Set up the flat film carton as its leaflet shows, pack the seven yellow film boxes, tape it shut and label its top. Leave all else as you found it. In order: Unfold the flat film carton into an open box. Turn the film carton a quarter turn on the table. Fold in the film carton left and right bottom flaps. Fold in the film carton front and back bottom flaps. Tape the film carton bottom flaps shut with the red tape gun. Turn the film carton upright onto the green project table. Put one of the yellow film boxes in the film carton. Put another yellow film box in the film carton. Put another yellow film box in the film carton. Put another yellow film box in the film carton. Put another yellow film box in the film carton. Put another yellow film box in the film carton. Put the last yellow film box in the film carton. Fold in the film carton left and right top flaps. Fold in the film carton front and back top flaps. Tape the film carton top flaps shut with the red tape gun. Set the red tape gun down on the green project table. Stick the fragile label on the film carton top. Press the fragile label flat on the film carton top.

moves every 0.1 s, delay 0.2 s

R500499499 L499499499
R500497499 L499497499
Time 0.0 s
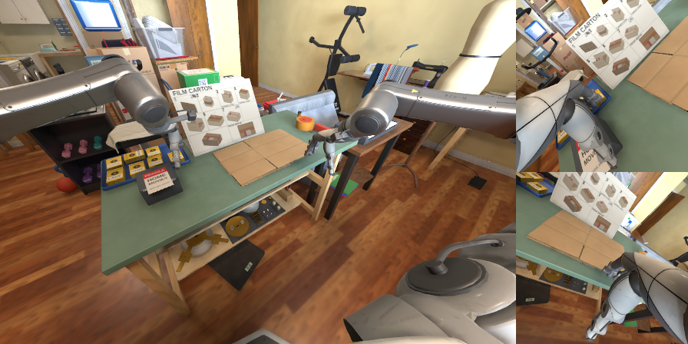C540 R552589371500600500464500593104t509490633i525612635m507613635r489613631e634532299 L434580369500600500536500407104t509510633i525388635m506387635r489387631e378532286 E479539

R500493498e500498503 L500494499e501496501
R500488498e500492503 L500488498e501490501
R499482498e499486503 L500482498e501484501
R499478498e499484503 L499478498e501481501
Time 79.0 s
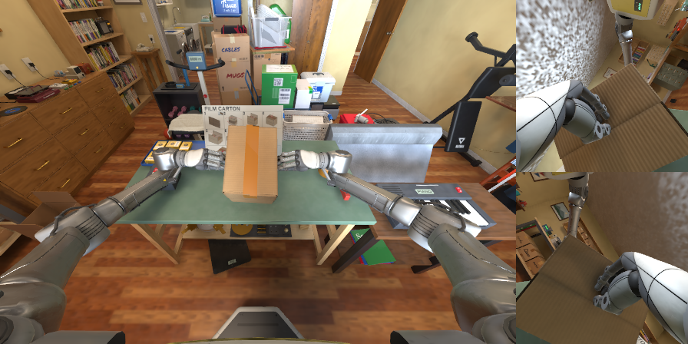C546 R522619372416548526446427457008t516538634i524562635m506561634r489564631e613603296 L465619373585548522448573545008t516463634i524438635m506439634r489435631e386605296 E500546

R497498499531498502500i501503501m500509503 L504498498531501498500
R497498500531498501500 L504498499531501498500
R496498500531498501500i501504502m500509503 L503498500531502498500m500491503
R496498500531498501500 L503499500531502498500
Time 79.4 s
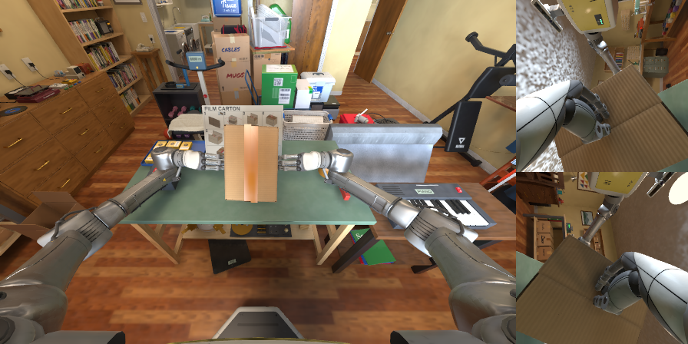C546 R522617373414530541449451429009t516538634i524563635m506562635r489564631e611606295 L465617373587531538452549573009t516463634i525437635m507437635r489435631e387607294 E500546

R496499500531498501500m501509503 L503499500531501498500i500496501
R496499500531498501500 L504499499531502499500m500491504
R497500500531498500500i501505501 L504499499531502500500i501495502
R497501500531497498500 L505501500530503502500i501495502
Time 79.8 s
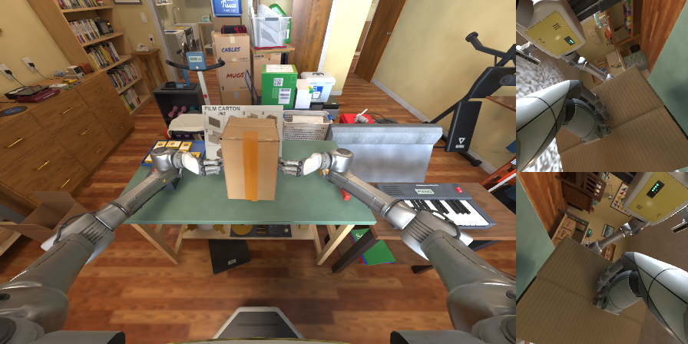C546 R522616373413509548452485414009t516538634i525562635m507564635r489564631e610608294 L465616374589509545454515588010t516463634i525438635m506436635r489435631e388609293 E500546

R496502500531497496500i501505501 L505503499530503504500
R495503500530497495500i501506501 L504503499531503505500
R495504499530497494500 L504503499531503505500
R495503499531497494500i501506502m500508504 L504503499530503505500i501495501
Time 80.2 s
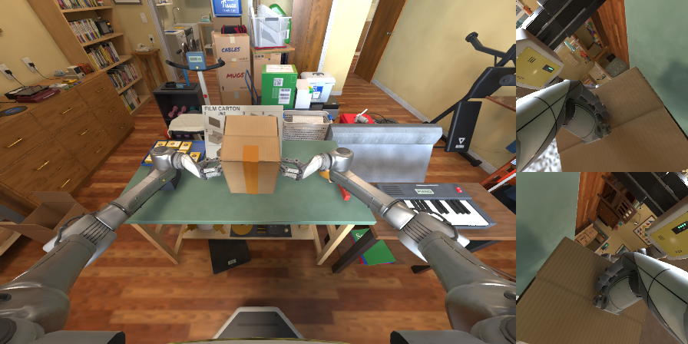C546 R522616374411492544455525414009t516538634i525563635m507564635r489564631e609608294 L465616374590493542458475587010t516463634i525437635m506436635r489435631e388609293 E500546

R496502500531497494500 L505503499530503505500
R496502500530497495500 L505503499531503505500
R495503500530496495500 L505503500531503505500m501492503
R495505499530496494500 L504505499530503506500
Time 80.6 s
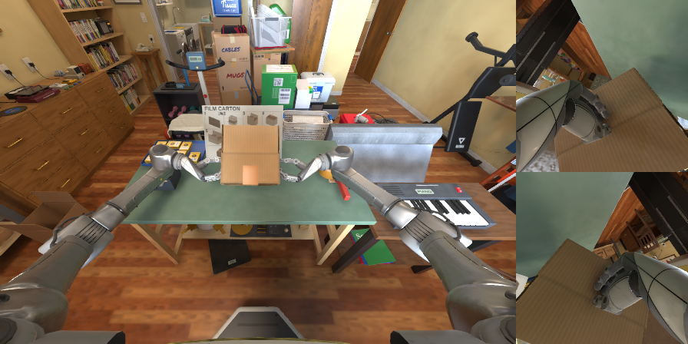C546 R522618374408482534463562431010t516538634i525564636m507564635r489564631e610607294 L465618374593482532464438570011t516463634i525437635m506436635r489435631e386609292 E500546

R495507499530496493500 L504508499530503506500i501495502
R495514499530495492500 L505514499529505508500
R495521499528493491500 L506521499528506510500
R494527499526493490500 L506527498526507511500
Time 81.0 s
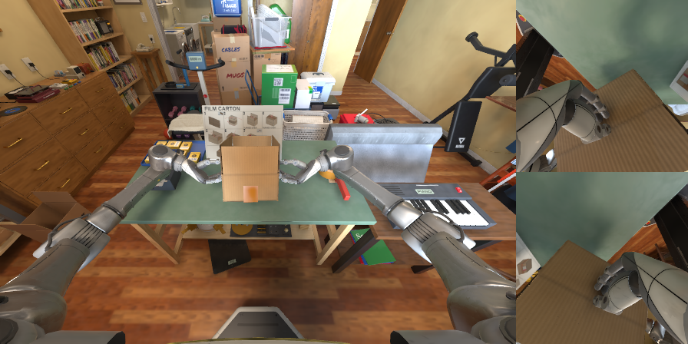C546 R521621373404479520473588461010t516538634i525564636m507564635r489564631e611608293 L465621373596478519473412539011t516463634i525436636m507436635r489435631e385609290 E500546

R493529499523493489500i500504501 L506530497524507511500i500496501m500494503
R493529498518495490500 L507529498518506509500
R494527498512496492500 L507528498511504507500
R495524497506498495500m500506503 L506524498506502505500i500498500m500496502
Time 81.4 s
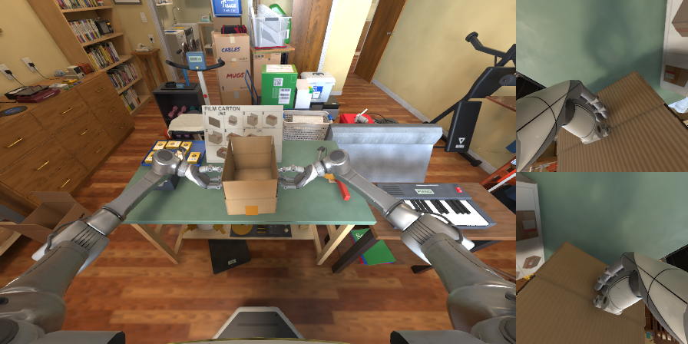C546 R521633373401489503489599492011t516538634i525565636m506565636r489564631e610608293 L465633373599489503489401507013t516463634i525435636m507434636r489435631e385610289 E500546

R496518498m500505502 L504518498m500497502
R503511498i501501500m500504502 L497510498501500501500i500499500m500498502
R510505498m500503502 L491505498m500498502
R514501499i500497499m500499500 L487501499i500502500m500501500
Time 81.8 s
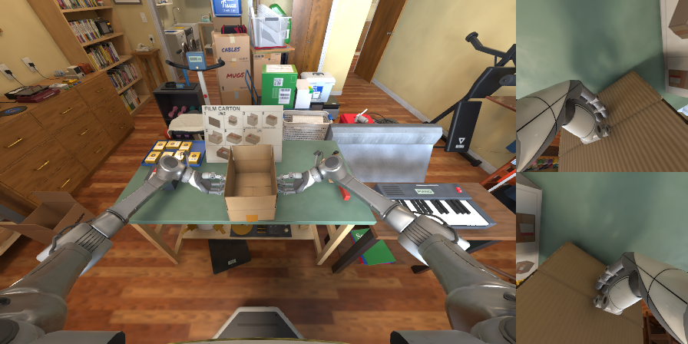C546 R521643372400495500495600500014t516538634i525568637m506567637r489564631e609610292 L465643372600495500495400500014t516463634i525433636m507433637r489435631e387612289 E500546

R513500499i499497499m500495498 L487500499i500503499m500504497
R508499499m500494497 L492499499m500504497
hold
Ri500499500 Lm500501500
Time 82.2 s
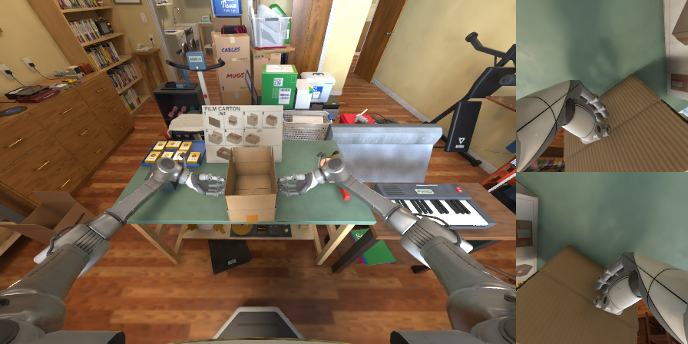C546 R526644372400495500495600500012t516537634i525565635m506567637r489564631e611610291 L461643372600495500495400500012t516463634i525435636m507434636r489435631e385611288 E500546

hold
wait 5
R506493500497502498500 L496493498500500502500
R512486500491504497500 L491486498500499505500
R519476500484507495500 L484475497500499509500
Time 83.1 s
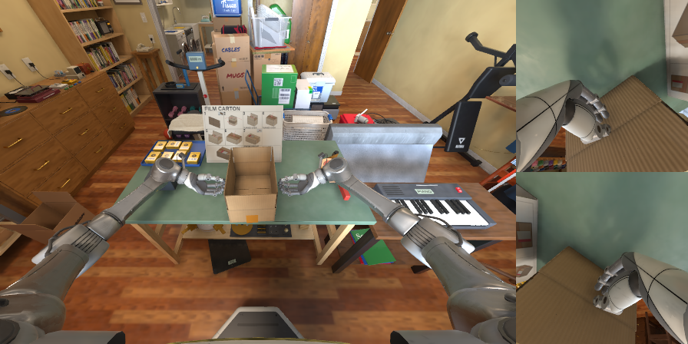C546 R526643372400495501495600499010t516537634i525564635m506564635r489564631e612609291 L460643372600495500495400500011t516463634i525436635m507436636r489435631e384611288 E500546

R523470499478510494500 L479469497501500512500e480474504
R525469497474513494500 L473470501504503514500
R523473495473515495500 L470477505506506515500
R520479493472516496500 L468484510508511516500
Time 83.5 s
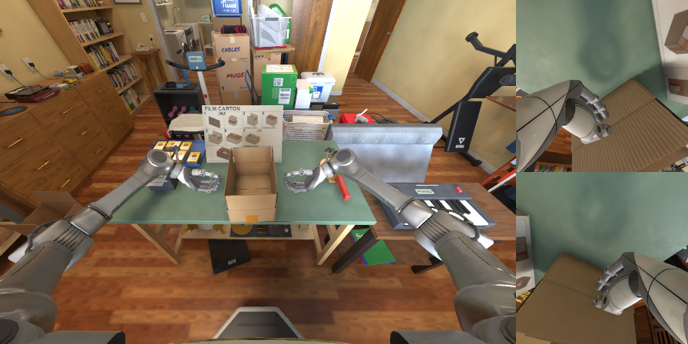C546 R534634373401504513501597475010t516537634i525563635m506564635r489564631e620599293 L453634372600509501509400499011t516463634i525436635m507436636r489435631e376601288 E500546

R517483492472517496500 L466490514510513516500
R515486490473517496500 L466494515511515517500
R514485490473518496500 L466495515511515517500
R514485490473518496500 L467495515511515517500
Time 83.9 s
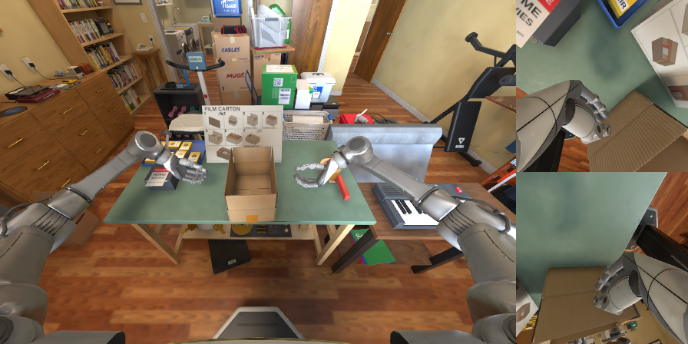C546 R542627371407519532496580440010t516537634i525563635m506564635r489564631e626590292 L439630376594532489530406484011t516463634i525436635m507436636r489435631e373589294 E500546

R514485491473517497500 L467495514512515517500
R514486492473517497500 L467495514512515517500
R513486492473518496500 L467495515512515517500
R512486491474518495500 L468495514512514516500
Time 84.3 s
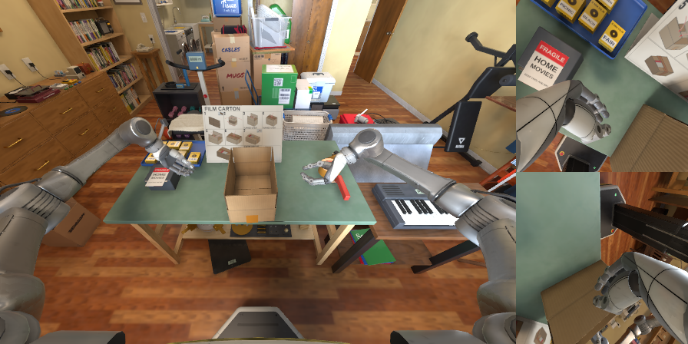C546 R549622368419539544480552417010t516537634i525563635m506564635r489564631e630584291 L424629382580555477544419461011t516463634i525436635m507436636r489435631e372579299 E500546

R512486491474518496500 L468495514512514517500
R512487490474518496500 L468495513512514517500
R511488489474519495500 L469495513512515517500
R510489489474519494500 L468497513511515517500
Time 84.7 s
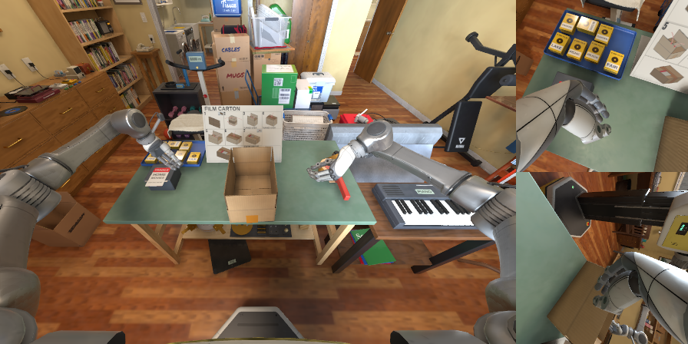C546 R555617365434561544459521411010t516537634i525563635m506564635r489564631e633577290 L410628388559576473551439439011t516463634i525436635m507436636r489435631e371572301 E500546

R510489489474519494500 L468496513512514517500
R510489490475519495500e503484503 L468497512512514516500
R510490490474519495500 L468496512512515516500
R511489490474519495500 L469497512512515517500
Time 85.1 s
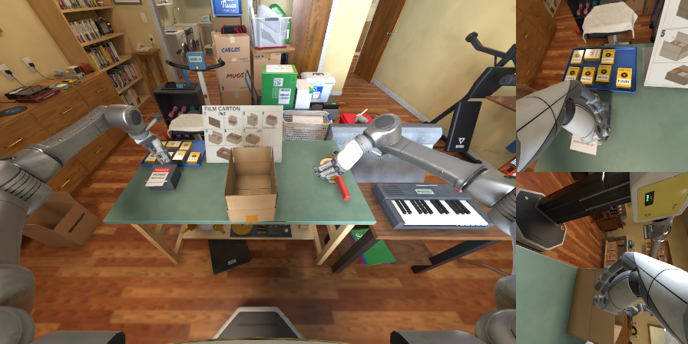C546 R560614360451580534436494423010t516537634i525563635m506564635r489564631e636570289 L395628394534591477547462421011t516463634i525436635m507436636r489435631e369568300 E500546

R511490491474518494500 L469497512512515517500
R511490491476518495500 L470498511511514515500
R510492492478517495500 L472498510510512513500
R508493493483513496500 L479499507509509511500
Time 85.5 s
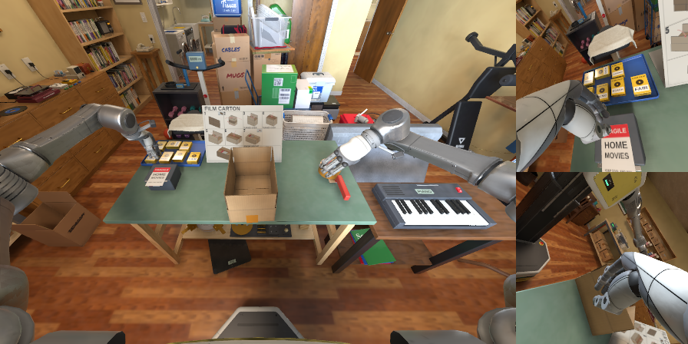C546 R564610356464593513418475449010t516537634i525563635m506564635r489564631e637564289 L381627400508599487535485407011t516463634i525436635m507436636r489435631e367565297 E500546

R505496495488508497500 L486499504507507508500
R502497497494504499500 L494500501504504504500
L498499500
hold
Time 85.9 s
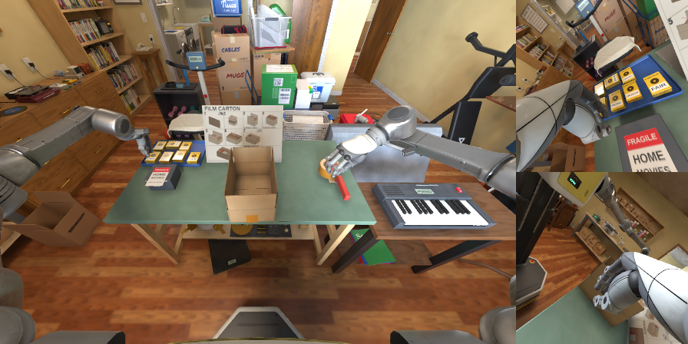C546 R568608353470595497409471470010t516537634i525563635m506564635r489564631e638562289 L372626404493600498524499403011t516463634i525436635m507436636r489435631e365565295 E500546

R501500499 L501499499500500500500
hold
Lt499504501i500493502m500504497r499501500
Lt497519503i498477504m499514484r499512491
Lt494535502i495463502m499519464r500522472
